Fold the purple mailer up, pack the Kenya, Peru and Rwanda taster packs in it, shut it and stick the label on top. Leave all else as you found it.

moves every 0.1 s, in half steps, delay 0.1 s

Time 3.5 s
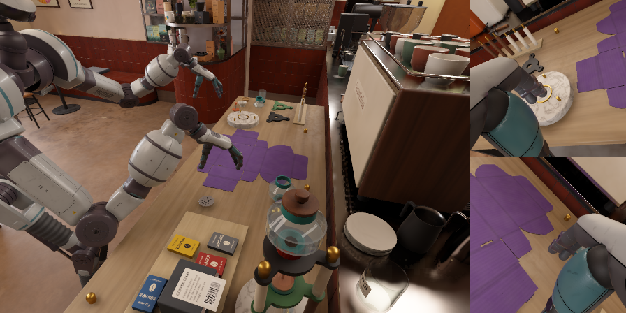C535 R484647437500600500599500511119t521486652i530630654m506630655e390663376 L460629577500600499401499489119t521514652i530370654m506370654e340636589

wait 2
B500503499
B499506497
B499509495
B498512494
B498515494
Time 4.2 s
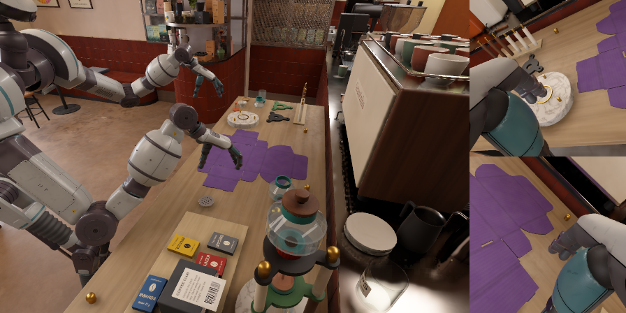C535 R484647438500600500599500510119t521486652i530630654m506630655e388663378 L461629579500600500400499491119t521514652i530370654m506370654e341636592

B498518492
B498520491
B497523489
B497525488
B497527487
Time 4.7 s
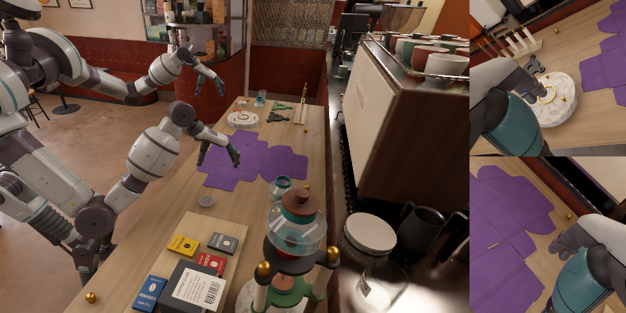C535 R481647443500600500600500506119t521486652i530630654m506630655e384663385 L464629584499600500400499494119t521514652i530370654m506370654e344636601

B497530486
B496532485
B496534484
B496536483
B496538483
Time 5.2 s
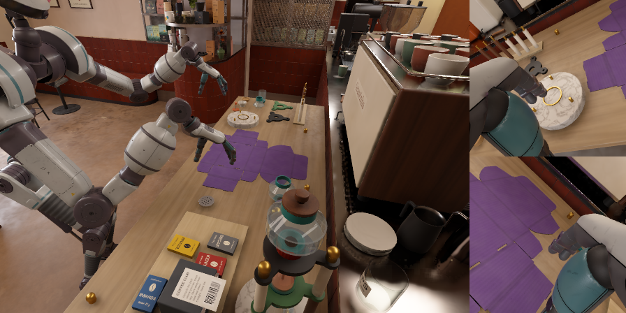C535 R477647449500600500600500501119t521486652i530630654m506630655e377663397 L467629591499600500400499499119t521514652i530370654m506370654e349636615

B496539482
B496539481
B496541480
B495542481
B495542481
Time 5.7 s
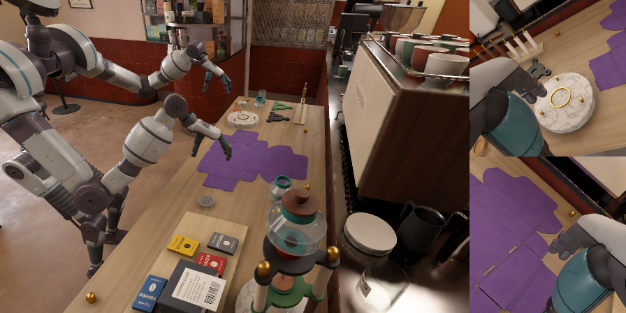C535 R474647457500600500600500495119t521486652i530630654m506630655e370663412 L473629599499600500400499506119t521513652i530370654m506370654e357636631

B495542480
B496543479
B496543480
B496543480
B495542481
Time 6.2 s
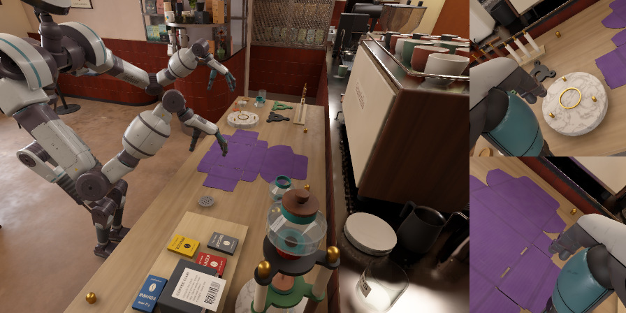C535 R470647466500600500599500488119t521486652i530630654m506630655e364663429 L480629608499600500401499513119t521514652i530370654m506370654e366636648

B495541480
B495540481
B496540481
B496538482
B496537483
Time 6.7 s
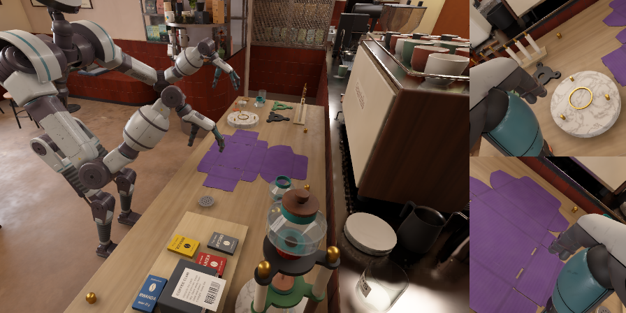C535 R467647475500600500598500481119t521486652i530630654m506630655e358663445 L486629616499600500402499520119t521514652i530370654m506370654e375636663

B496535484
B496533485
B496531485
B497529486
B497527487
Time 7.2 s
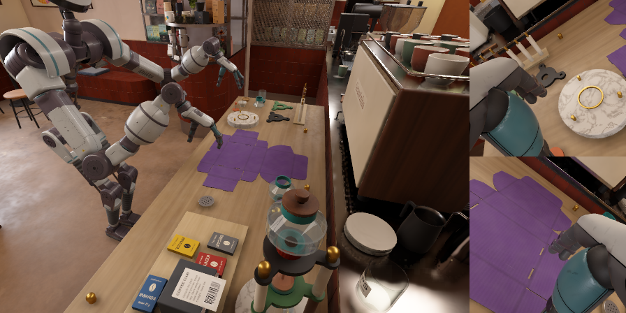C535 R465647482500600500597500476119t521486652i530630654m506630655e355663458 L492629622499600500403499525119t521514652i530370654m506370654e384636675

B497524489
B497522490
B498519491
B498516493
B499513494
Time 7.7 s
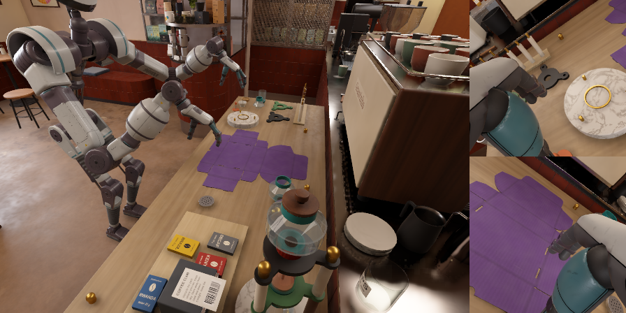C535 R464647487500600500596500472119t521486652i530630654m506630655e353663466 L496629626499600500404499528119t521513652i530370654m506370654e389636683

B499510495
B499508496
hold
hold
hold
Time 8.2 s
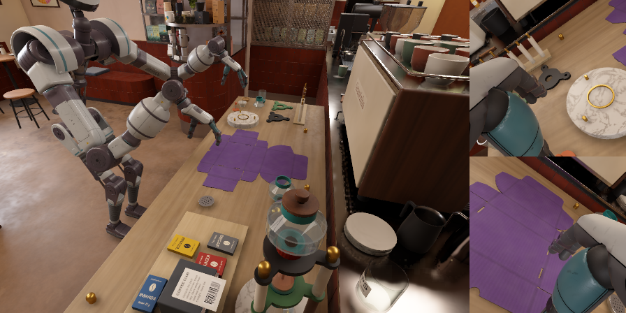C535 R464647489500600500596500471119t521486652i530630654m506630655e353663469 L497629627499600500404499529119t521514652i530370654m506370654e391636685

hold
hold
hold
hold
Li499500500m500503500
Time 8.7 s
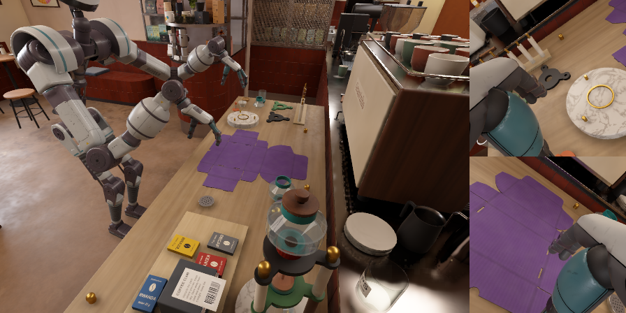C535 R464647488500600500596500471119t521486652i530630654m506630655e353663469 L497629627499600500404499529119t521514652i530370654m506370654e391636685

Li497500500m500524497
Li494500500m501558479
Li493500499m502569450
Lm502549445
Lm502520460
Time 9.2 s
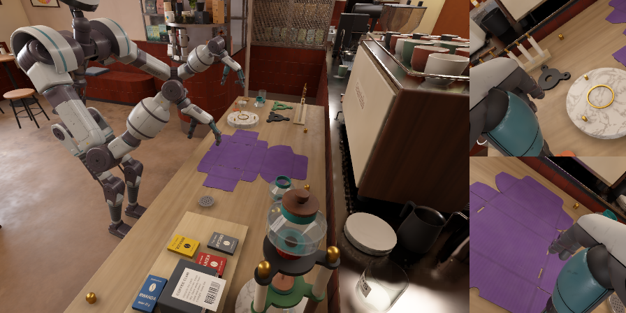C535 R464647488500600500596500471119t521486652i530630654m506630655e353663469 L497629627499600500404499529086t521514652i523373654m507442611e391636685

Lm501504483
hold
Lm500500498
Ri499500500m500497500 Lm500500499
Ri497500500m500476497
Ri494500499m501442479
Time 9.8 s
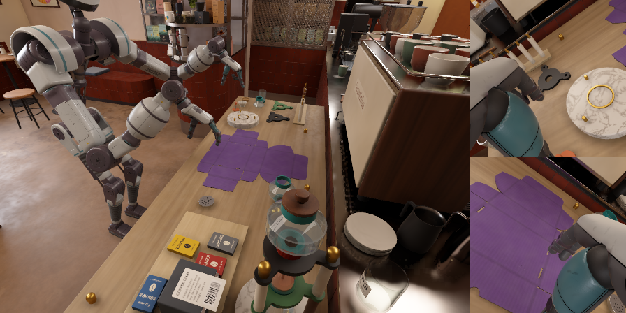C535 R464647488500600500596500471119t521486652i529630654m506624654e353663469 L497629627499600500404499529083t521514652i522375654m508446593e391636685

Ri493500499m502431450
Rm502451445
Rm502480460
Rm501496483
Rm501499494
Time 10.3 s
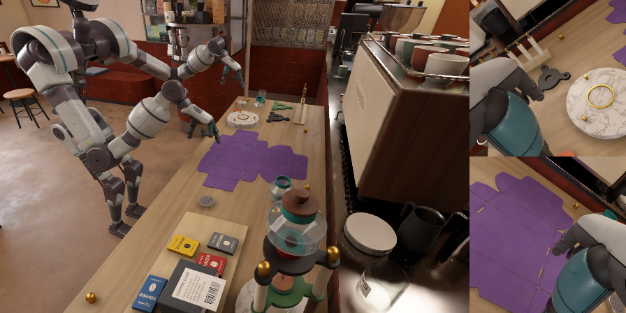C535 R464647488500600500596500471085t521486652i522629653m508555595e353663469 L497629627499600500404499529083t521514652i522375654m508446593e391636685

hold
Rm500500499
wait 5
R510498497500486500500t500502501i499491502 L495504477t500499500i499502500
R523498493500470500500t500505501i499488502 L488506452t500495501i499506500
R536498486500454500500t500508501i500486501 L478512421500500498500t500492501i499508500
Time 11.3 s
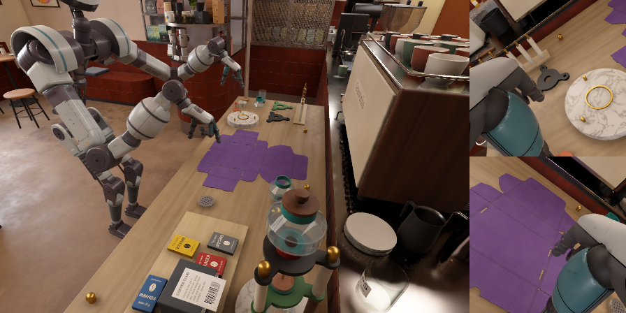C535 R466646488500600499598500481080t521488652i521622654m508554593e354661467 L496630623499600500404499529079t521512652i521380656m508446593e392637683

R542500483500444500500t500510501i500488500 L472514398t500490501i500507499
R547496482502438500500t500512501i500489500 L468518381499500496500t500489500i500505498
R548496484502436498500i500494500 L467516377t500489500i500505499
R548496484502436498500t500505499i500495500 L465518375498500498500t500489500i500507500
R548498486502436498500t500502498 L465518375498500498500t500489500i500510497
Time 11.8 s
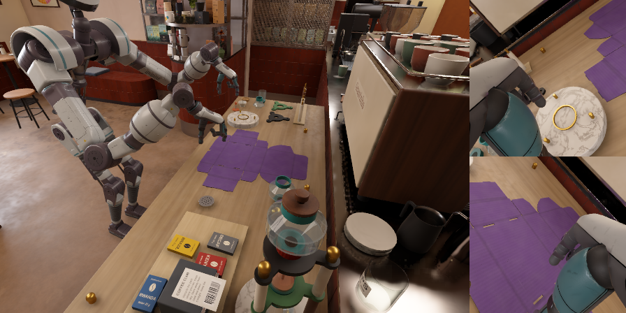C535 R477646484499600499595501532058t522502654i521607654m508554593e360652458 L488634594502600499404502529058t522496653i521390655m508446593e397644670

R548500484502436500500t500505499 L465518375t500490497i501511491
R551504482502436500500t500503499 L465518375499500496500t501489490i502510486
R551510482502436498500t500504500 L467518373t502489483i503509483
R551518482502436498500t500501500i500499500 L465518373t502491483i502509489
R552534484502438498500t500504500 L465518375498502498500t501493489i501504495
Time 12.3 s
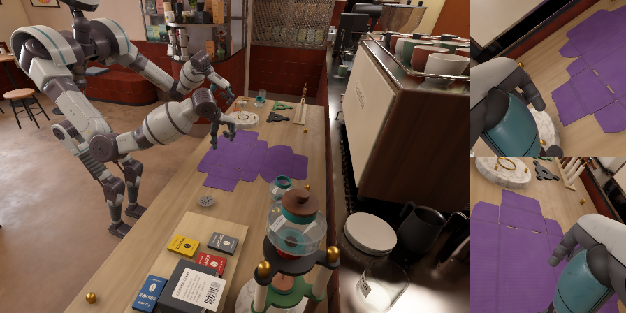C535 R490648480500600500563500578053t522507653i521606654m508554593e374637455 L480638562505600498404505529031t524478638i524408636m508446593e402651649

R552548484500442500500 L465518377499502496500t500493495i500503499
R546556488500452500500 L467520377t500496499i500503500
R535550490500464500500 L469520379499500496500
R519532492498480498500 L470526387
L469532395t500501500
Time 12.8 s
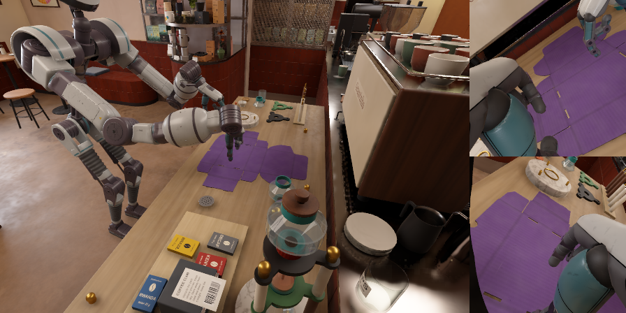C535 R500660477499600501529500596049t522510653i521605654m508554593e388622460 L472644531507600498405508529023t524472634i525413635m508446593e404656627

R500498498 L471536406498500498500t500498499i500503499m500500499
L475542412t500500499i500500499m500500499
L478548419498500498500t500498500m500501500
L480548421i500498500m500500501e486512454
L479548423498500498500e502498468
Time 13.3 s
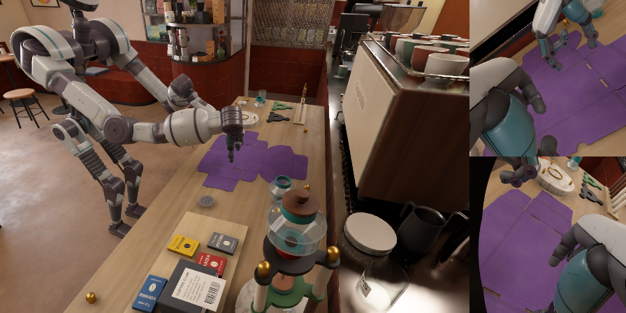C535 R500659477500600500529500596049t522510653i521605654m508554593e388623460 L466654508508600498405509529021t524471633i525413635m508446593e401660611

L479544425e515488478
L482540435e507492475
L486532448e495502471
L492518471
hold
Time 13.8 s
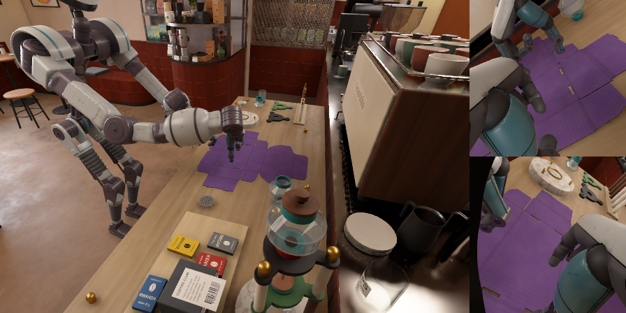C535 R500659477500600500529500596049t522510653i521605654m508554593e388623460 L462663493509600497405510529021t524470633i525412635m508446593e402659604

L500500500
L502500502
L502500500500500498500
L500500500
hold
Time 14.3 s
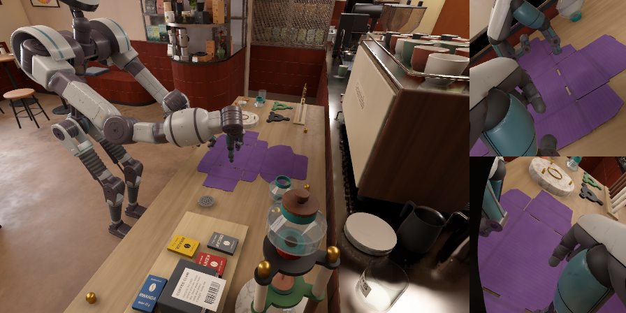C535 R500659477500600500529500596049t522510653i521605654m508554593e388623460 L462663493510599497405511529021t524470633i525412635m508446593e402659604

hold
R498522498 L500524496
R499544496 L501548492
R499562494 L499568490
R501560492 L501564492
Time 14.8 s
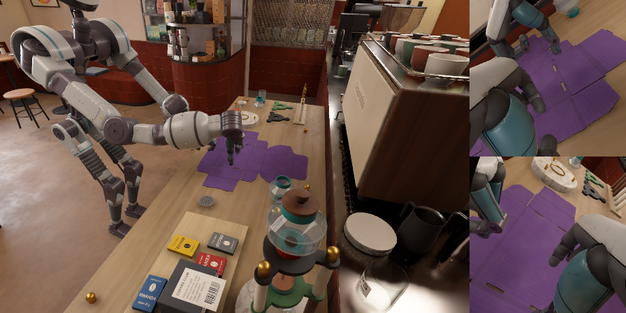C535 R500666476500600500529500596049t522510653i521605654m508554593e387625461 L462671492510599497405510529021t524470633i525412635m508446593e399661605

R499552496 L504550497e489508509
R498542498 L508532499
R500532500500500500500 L515512496
R500542500i500501500 L519508492
R500544498t499502501i500501501 L527504491
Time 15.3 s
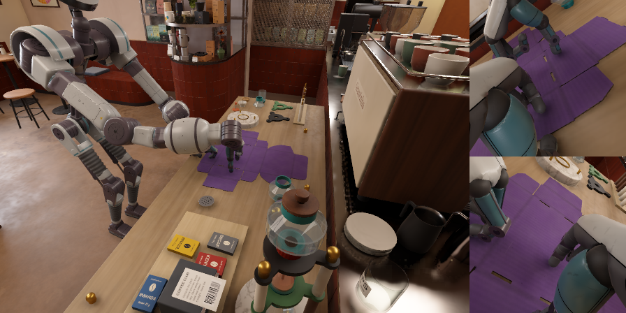C535 R500673476501600500529500596050t522509653i521604654m508554593e387625462 L463678491511599497405511529021t524470633i525412635m508446593e398662605

Ri500502501 L529504492
L523502493
R500546498t499503501
Rt500503500i501503500
Lt501497497
Lt501496497
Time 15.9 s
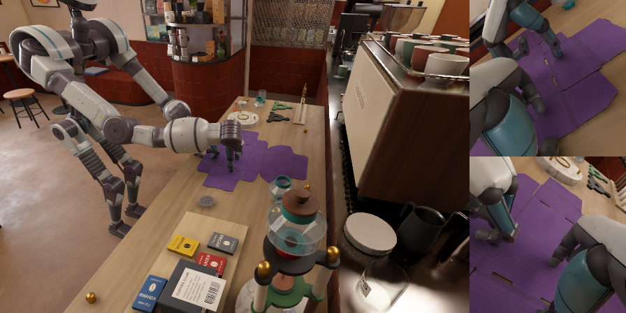C535 R500673476501600500529500596049t521509653i521604654m508554593e387625462 L466678490510599497405511529024t524474635i525412635m508446593e399661604

Ri501503501 L515508496
Rt500504500i501503501 Lt501495497
Rt501504500i501504501 L515502496498500498500t501494497
L512496497499500496500
L512488497497500490500t501493497
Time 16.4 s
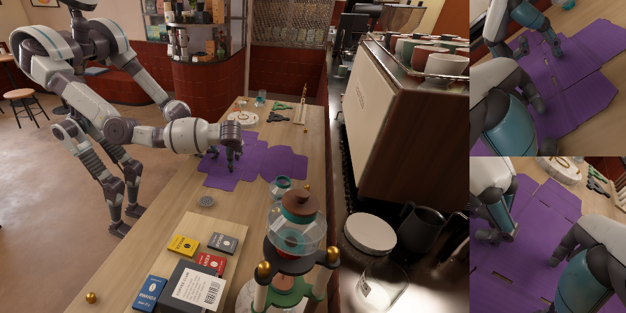C535 R500673476501600500529499596049t521510653i521605655m508554593e387625462 L465678491512599496405512529024t524474634i525412635m508446593e399662605

L513482496496500485500
Rt500504501 L515478496494500483500t501492497
L517474496493500479500e502500516
Ri501504500 L519472494495500479500t501491496e506496513
L525472491496500485500t501490496
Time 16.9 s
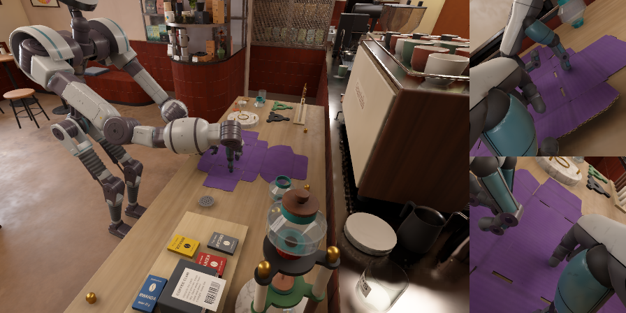C535 R500672476501600500529500596049t521510653i521605655m508554593e387625462 L466671490527596492408528528024t524473634i525412635m508446593e398662608

L531472490
L535476490t501490497
Rt501504500 L538482489
L536488488
Ri501504500 L531494492t502494500
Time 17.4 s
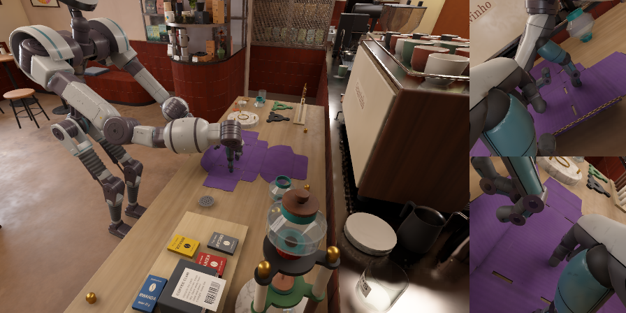C535 R500672476501600500529500596049t522510653i522605655m508554593e387625462 L473664488529595491409531528015t525464630i525412635m508446593e402659606

Lt500503502
Lt500507503
Lt499507503
hold
Rt500504500
